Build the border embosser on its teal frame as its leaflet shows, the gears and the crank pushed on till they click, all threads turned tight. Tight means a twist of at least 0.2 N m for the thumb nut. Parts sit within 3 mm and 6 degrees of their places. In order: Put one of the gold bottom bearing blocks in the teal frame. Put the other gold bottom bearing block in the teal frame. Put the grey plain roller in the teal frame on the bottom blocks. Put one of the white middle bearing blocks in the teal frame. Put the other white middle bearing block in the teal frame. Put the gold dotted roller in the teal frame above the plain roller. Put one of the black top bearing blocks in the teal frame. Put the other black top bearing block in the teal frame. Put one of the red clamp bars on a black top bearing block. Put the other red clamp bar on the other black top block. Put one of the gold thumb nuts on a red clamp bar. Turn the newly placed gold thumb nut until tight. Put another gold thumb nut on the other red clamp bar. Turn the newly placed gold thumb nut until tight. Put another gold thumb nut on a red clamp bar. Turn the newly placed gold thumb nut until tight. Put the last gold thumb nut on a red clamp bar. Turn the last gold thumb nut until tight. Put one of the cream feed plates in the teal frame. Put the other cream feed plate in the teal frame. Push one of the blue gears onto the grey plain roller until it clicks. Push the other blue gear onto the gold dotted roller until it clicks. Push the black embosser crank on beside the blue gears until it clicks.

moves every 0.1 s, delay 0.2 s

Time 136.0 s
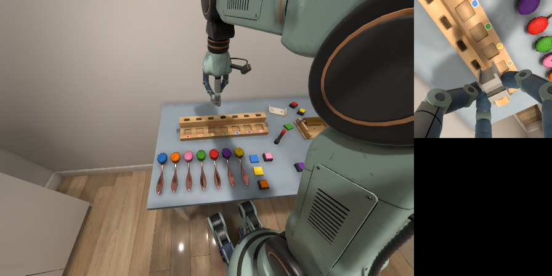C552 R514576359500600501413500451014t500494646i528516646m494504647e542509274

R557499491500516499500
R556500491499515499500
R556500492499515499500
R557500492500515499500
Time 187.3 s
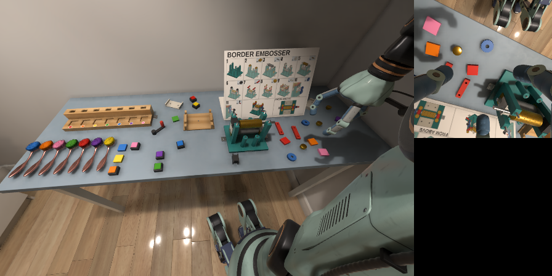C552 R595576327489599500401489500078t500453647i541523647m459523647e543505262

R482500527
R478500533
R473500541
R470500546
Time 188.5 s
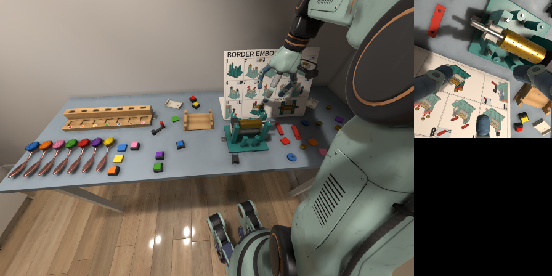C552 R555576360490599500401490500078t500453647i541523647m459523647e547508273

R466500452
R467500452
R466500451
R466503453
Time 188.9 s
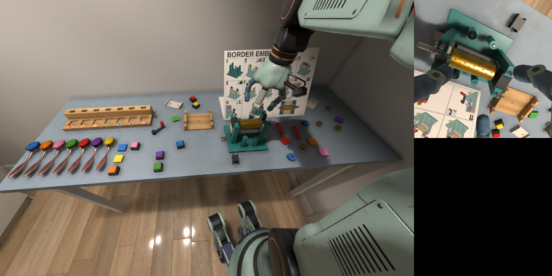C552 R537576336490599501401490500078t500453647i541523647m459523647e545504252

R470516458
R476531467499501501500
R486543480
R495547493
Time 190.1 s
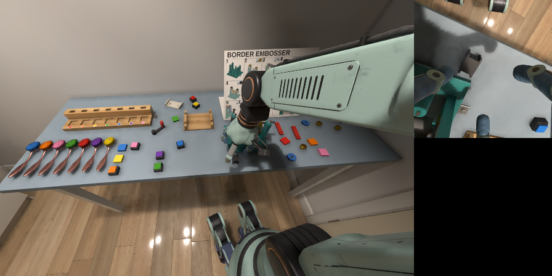C552 R525606319489599500401489501078t500453647i541523647m459523647e551503244

R500508500503500501500
R499516499505500503500
R499522498507501504500
R500523499508501504500
R500521499506501503500
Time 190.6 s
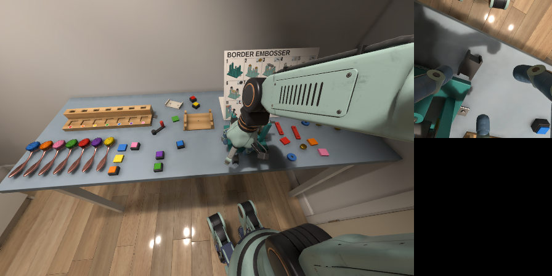C552 R524610319486599505401486501078t500453647i541523647m459523647e551503243

R500517500
R500513500502500500500
R500510500
R500508500
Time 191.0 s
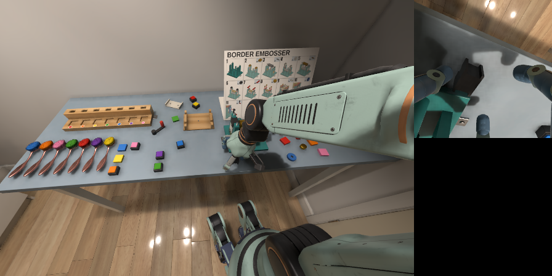C552 R524619319483598512401483501078t500453647i541523647m459523647e550503245

R499507500
R499507500
R499506500499500502500t500504501i495498500m504497500
R498506500t500504501
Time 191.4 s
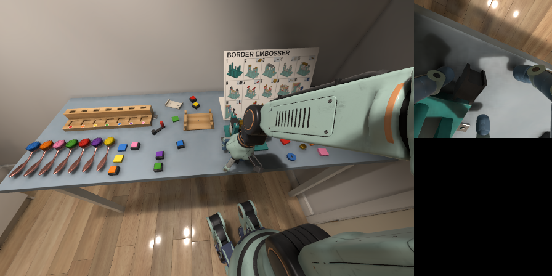C552 R525621319485598513401485501077t500455646i541523647m459523647e550503246

Rt500504501m504498500
Rt500504501i495497500m505498500
Rt500504501m505498500
Ri495497500m505497500
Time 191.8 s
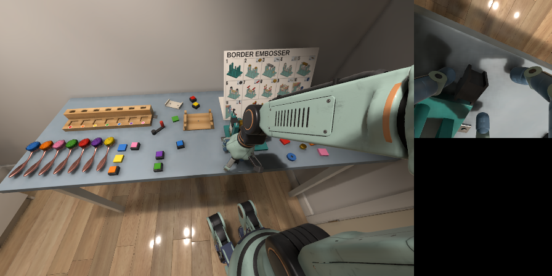C552 R525621319486598513401485501069t500457646i536521647m464521647e550503246

Rt500500501i495497500m505497500
Ri495497500m505497500
Ri495497500m505497500
Ri495497500m505497500
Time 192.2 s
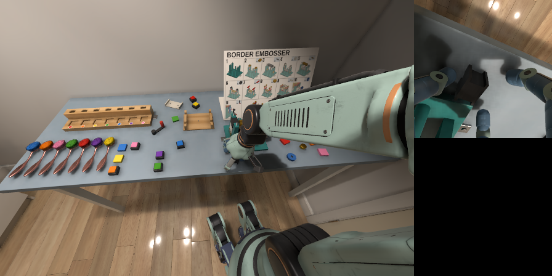C552 R525621319486598513401486501061t500457646i531518647m469518647e550503246

Ri495497500m505497500
Ri495497500m505497500
Ri495497500m505497500
Ri495497500m505497500
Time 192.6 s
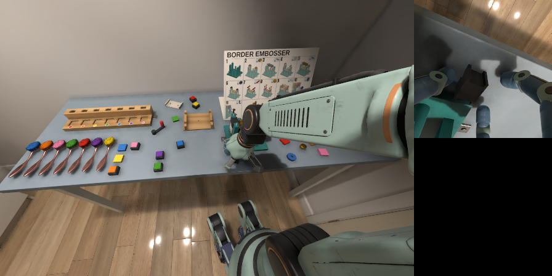C552 R525621319486598513401486501051t500456646i525515647m475514647e550503246

Ri495497500m505497500
Ri495497500m505497500
Ri495497500m505497500
Ri495497500m505497500
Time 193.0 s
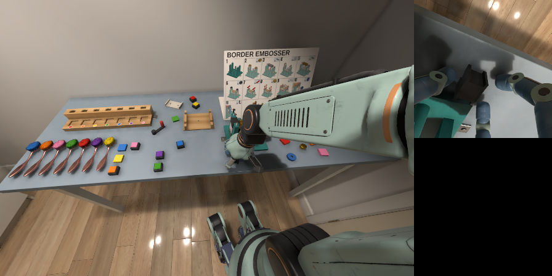C552 R525621319486598513401486501044t500456646i520512647m480512647e550503246

Ri495497500m505497500
Ri495497499m505497499
Ri495497499m505497499
Ri495497500m505497500
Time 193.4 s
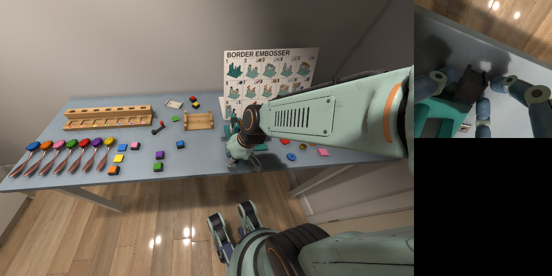C552 R525621319486598513401486501035t500456646i514509647m486508647e550503246

Ri496497500
Ri496497500m504498500
Ri495497500m505497500
Ri495497500m505497500
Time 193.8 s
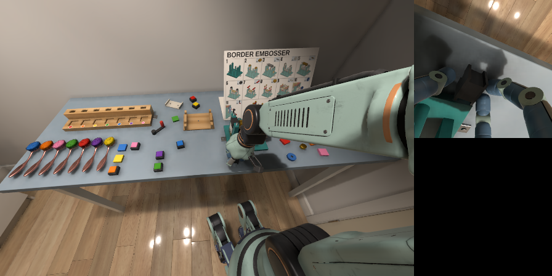C552 R525621319486598513401486501027t500456646i509505647m491506647e550503246

Rt500501500i498499499m502499499
Rt500505500i495498497m505497497
hold
Ri495498497
hold
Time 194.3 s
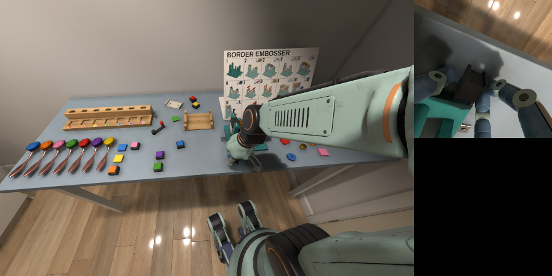C552 R525621319486598513401485501022t500457646i506502647m494502647e550503246

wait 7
Ri496499498
Rm504499498
hold
hold
hold
hold
hold
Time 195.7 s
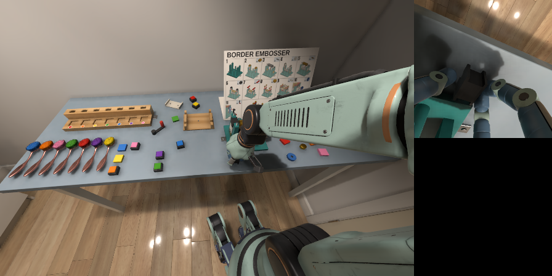C552 R525621319486598513401485501021t500458646i506502645m494502646e550503246

Ri496500498
hold
Rm503500498
hold
Ri497500498
hold
Rm503499498
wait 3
R497505500
R497504500
hold
R497503499500500502500
R497500499499500497500
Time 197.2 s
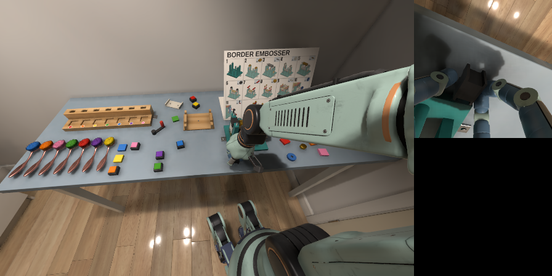C552 R525621319485598513401485501020t500459646i506501645m493502645e550503246

R498496499499501492500
R500495500500501493500t500501500
R502496500i497499499
Rt500504500i499501501m501501501
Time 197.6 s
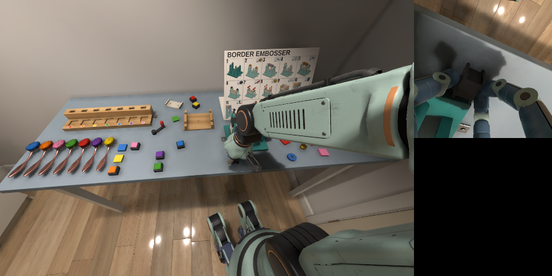C552 R525619319494599512400494501019t500461646i506501645m493502645e552503246

hold
Rt500504501m502500501
Rt500504500i498500500
Rt500501500i499500499m502500499
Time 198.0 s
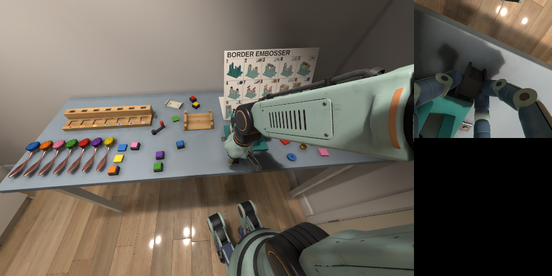C552 R525619319494599512400493502017t500465647i507503647m493503647e552503246

Rt500503499i495498497m505498497
Rt500504499i493497496m506497496
Rt500506498i491496495m508496495
R500499500i491496495m509496495
R500497500t500506498i490496495m510496495
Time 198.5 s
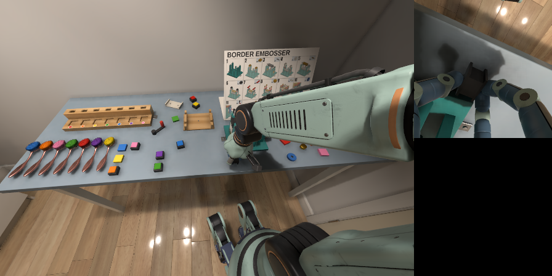C552 R525619319494599512400493502016t500466647i506502646m494503647e552503246

R500494500
R501486500
R501477500
R500468500
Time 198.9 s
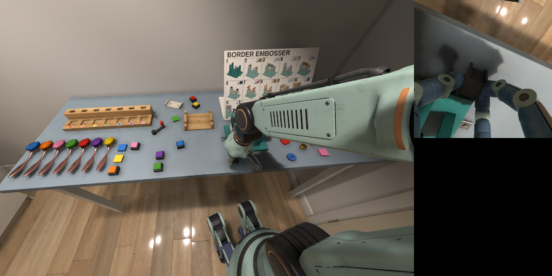C552 R525617319494599512400493502015t500467646i506502646m494502647e553503243

R500460500
R500452500
R500446500
R502444505
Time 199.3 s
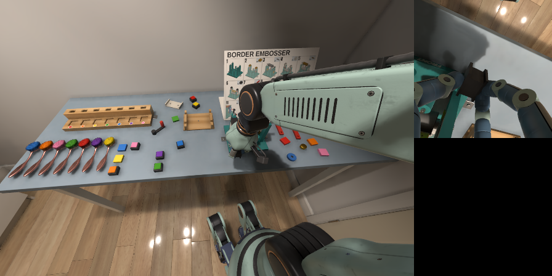C552 R525602319493599513400493501015t500467646i506502646m494502647e556504234

R505446512
R510461528500499500500
R515477544500498500500
R519491554499497500500
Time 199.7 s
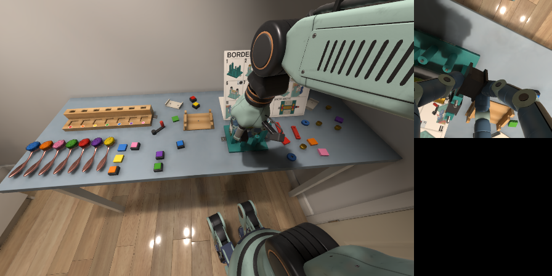C552 R527577325493599513400493501014t500467646i506502646m494502647e554504233

R522498554499497500500
R531500547500497500500
R539502534501497500500
R545507515501497500500
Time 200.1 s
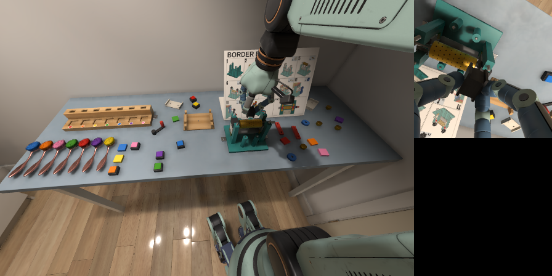C552 R535574344492599511400492497014t500467646i506502646m494502647e546504252

R543514499501497499500
R530520494
R515525496
R505523499
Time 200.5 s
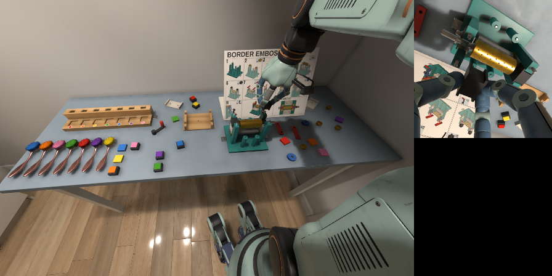C552 R553578349491599511401492493014t500467646i506502646m494502647e544504257

R502518500
R500509500
R500503499
hold
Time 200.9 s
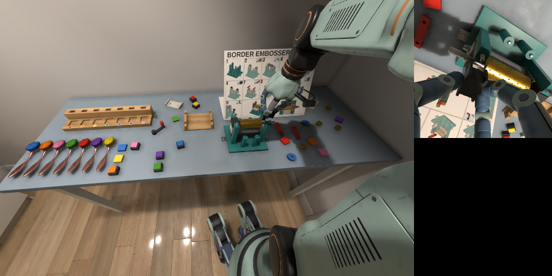C552 R556587349492599511401493493014t500467646i506502646m494502647e544505258

hold
R500502501
R500504502
R500504502
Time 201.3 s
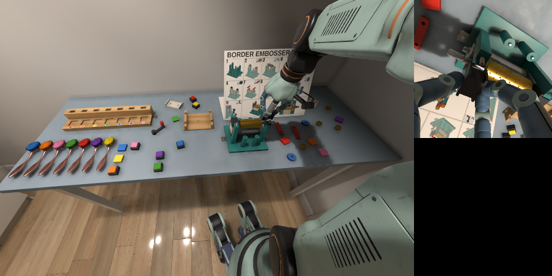C552 R556587349492599512401493493014t500467646i506502646m494502647e544505258

R500502501
R500501500
hold
hold
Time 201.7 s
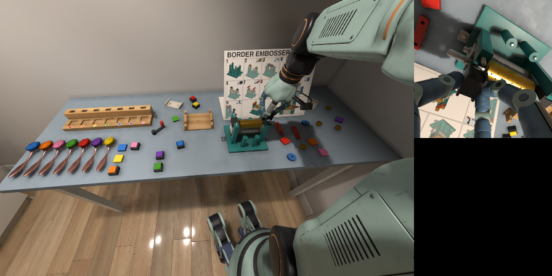C552 R556588349492599512401493493014t500467646i506502646m494502647e544505259

R499500500501501501500
hold
R500500499
hold
hold
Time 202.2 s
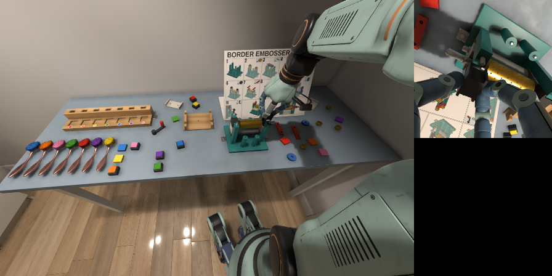C552 R555588349491599512401492493014t500467646i506502646m494502647e544505258

hold
R500501500
R500502500
R500503500
R500503500
R500504501
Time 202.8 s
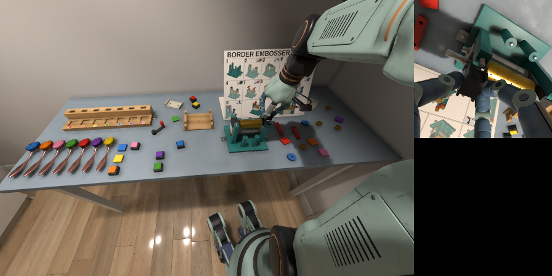C552 R555589349491599512401492493014t500467646i506502646m494502647e544505258

R500503501
R500502500499500499500
hold
R500500500500500500500
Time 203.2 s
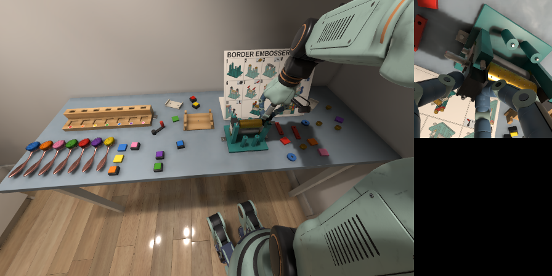C552 R555590349492599512401492494014t500467646i506502646m494503647e544505259

hold
hold
R500504500
R500508500
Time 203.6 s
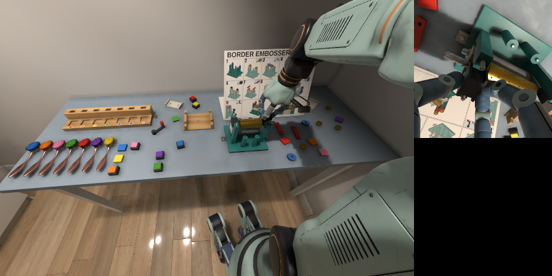C552 R555591349492599512400493494014t500467646i506502646m494503647e545505259

R500508500
R500506500
R500504500
R500503500500500499500
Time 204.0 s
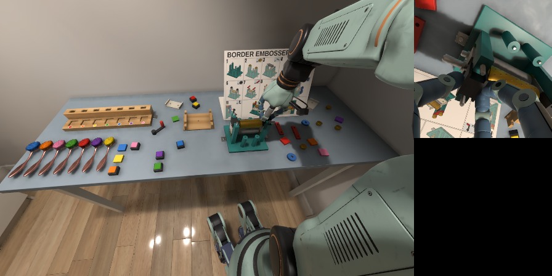C552 R556593349492599512400493494014t500467646i506502646m494503647e545505260

hold
hold
hold
Rt500504499i492496496m508496496
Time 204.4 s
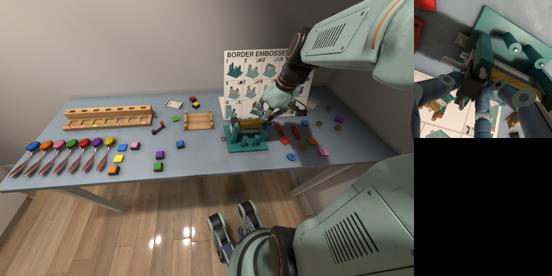C552 R556594349493599512400493494014t500467646i506502646m494503647e545505260

Rt500502499i497498498m503498498
Rt500499500i501500500m499500500
Rt500497500i503502500m498502500
Rt500496500i504503500m496503500
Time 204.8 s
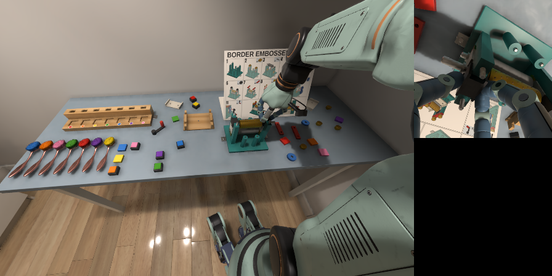C552 R556594349493599512400493494017t500466646i506502646m493503647e545505260

Rt500485500i522513500m481512499
Rt500485501i534520499m475515500
Rt500492500i529517499
Rt500502500i513508500m487508500
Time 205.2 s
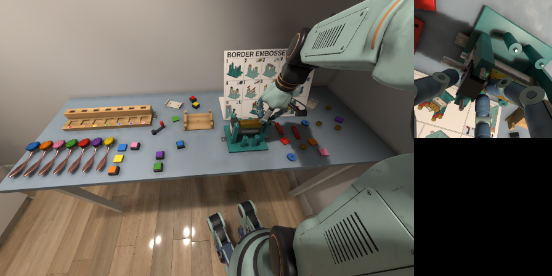C552 R556594349493599512400493494057t500452647i528516646m475514647e545505260

Rt500507500i501501501
Rt500509500
hold
hold
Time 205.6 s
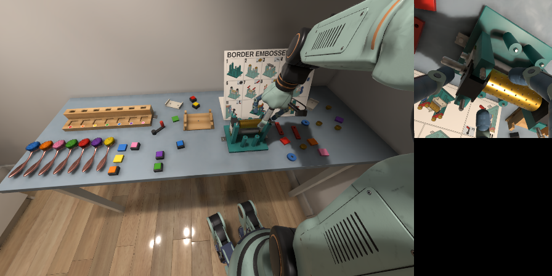C552 R556594349493599512400493494064t500459647i535520647m467519647e545505260

Ri499500500
hold
R500493500
R500485500
R500479499
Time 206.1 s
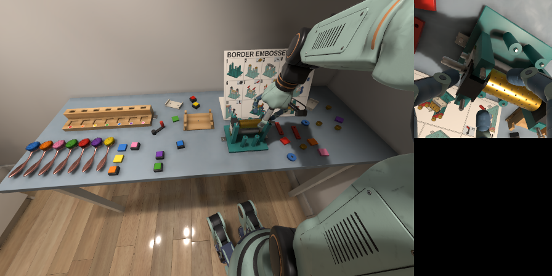C552 R556593349493599512400493494062t500461646i534520647m466519647e545505260

R500477499
R500480500
R500485500
R500492500
